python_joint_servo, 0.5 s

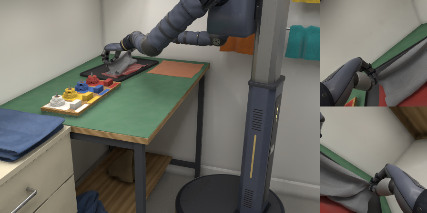R joints 28 14 -18 67 12 -18 9, 739 -207 87, 58 8 -81, 80 11 59, 0, tips 14 37 126, 21 50 126, 4 50 126, -13 47 122, -28 49 109. L joints 45 1 -58 58 -19 -57 73, 706 13 73, 38 6 -92, -91 -13 -39, 0, tips 15 -43 122, 21 -56 125, 4 -55 124, -13 -53 122, -28 -54 109. Torso joints 776. Base. Camera -512 1481 596, 49 -79 -38, -85 -53 0
right.servo_j([0.485, 0.240, -0.311, 1.163, 0.204, -0.307, 0.149])
right.gripper.move(0.000)
right.move_thumb(0.014, 0.037, 0.126)
right.move_index(0.021, 0.050, 0.126)
right.move_middle(0.004, 0.050, 0.126)
right.move_ring(-0.013, 0.047, 0.122)
right.move_little(-0.028, 0.049, 0.109)
left.servo_j([0.779, 0.017, -1.010, 1.017, -0.330, -1.001, 1.278])
left.gripper.move(0.000)
left.move_thumb(0.015, -0.043, 0.122)
left.move_index(0.021, -0.056, 0.125)
left.move_middle(0.004, -0.055, 0.124)
left.move_ring(-0.013, -0.053, 0.122)
left.move_little(-0.028, -0.054, 0.109)
torso.move(0.776)
base.move(0.000, 0.000, 0.000)

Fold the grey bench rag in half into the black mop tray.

right.servo_j([0.514, 0.227, -0.319, 1.092, 0.206, -0.239, 0.144])
right.move_thumb(0.017, 0.058, 0.118)
right.move_index(0.020, 0.039, 0.121)
right.move_middle(0.005, 0.043, 0.123)
right.move_little(-0.028, 0.050, 0.109)
left.servo_j([0.797, -0.006, -1.011, 0.932, -0.354, -0.944, 1.307])
left.move_thumb(0.016, -0.050, 0.120)
left.move_index(0.020, -0.051, 0.123)
left.move_middle(0.004, -0.053, 0.123)
left.move_little(-0.027, -0.055, 0.109)
